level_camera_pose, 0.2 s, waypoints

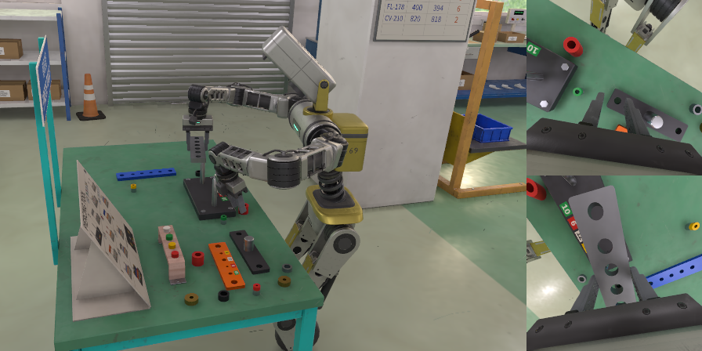R -209 689 1811, 0 100 0, -99 0 -14, 55. L -35 758 1472, 29 94 20, 58 0 -81, 36. Base. Camera 861, 2 40 92, 100 -6 0
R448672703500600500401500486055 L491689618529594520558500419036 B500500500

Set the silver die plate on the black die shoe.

R455671690500600500403500477044 L491689618528594520558500419036
